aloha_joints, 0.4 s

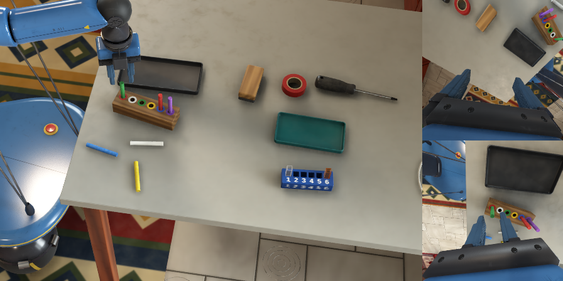R joints -25 8 89 0 -98 88, 451 -43 115, 0 0 -100, 89 45 0, 33. L joints 0 30 85 0 -114 123, 601 215 270, 2 0 -100, -84 -54 -1, 94. Torso joints 819. Camera 913 -1014 1424, -13 54 -83, 96 29 4
[0.001, 0.523, 1.492, 0.005, -1.994, 2.141, 1.00, -0.436, 0.146, 1.558, 0.001, -1.703, 1.541, 0.35, 0.819]

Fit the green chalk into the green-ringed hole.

[0.001, 0.523, 1.491, 0.005, -1.994, 2.141, 1.00, -0.437, 0.143, 1.524, 0.001, -1.667, 1.542, 0.35, 0.819]
